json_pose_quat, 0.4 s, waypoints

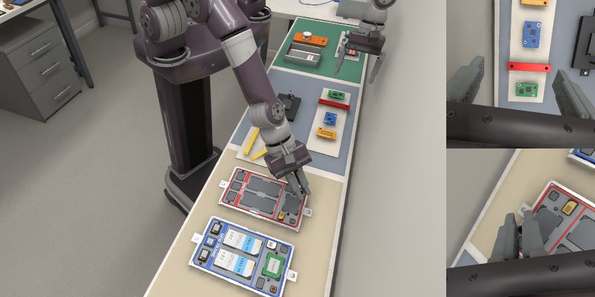R 582 -191 922, 60 3 -80, -33 -90 -29, 11. L 456 220 1013, 9 -24 -97, -95 -31 -2, 94. Camera 756 -625 1550, -49 46 -74, 69 73 0
{"right": {"position": [0.582, -0.191, 0.922], "rotation": [0.086, -0.925, 0.209, -0.306], "gripper": 0.011}, "left": {"position": [0.456, 0.220, 1.013], "rotation": [0.069, 0.801, -0.585, 0.109], "gripper": 0.094}}

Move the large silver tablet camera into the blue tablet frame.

{"right": {"position": [0.613, -0.263, 0.929], "rotation": [-0.070, -0.858, 0.374, -0.344], "gripper": 0.010}, "left": {"position": [0.457, 0.220, 1.012]}}
